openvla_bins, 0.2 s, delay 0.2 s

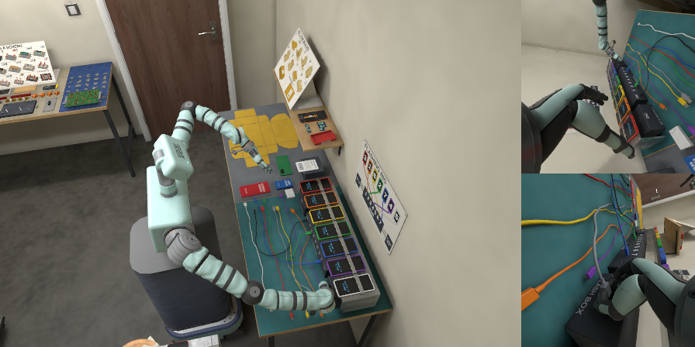R 305 525 1663, 51 50 70, -23 -70 68, 4, tips 18 27 90, 15 49 92, 6 38 52. L 26 -39 1858, 61 45 65, -38 -55 74, 81, tips 13 10 103, 18 -89 104, 3 -90 105. Base. Camera 1635, -3 -67 -75

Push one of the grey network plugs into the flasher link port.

128 128 128 128 128 128 29 128 125 128 128 130 128 128 128 128 128 128 128 128 128 128 255 128 128 128 128 128 128 128 128 128 128 128 128
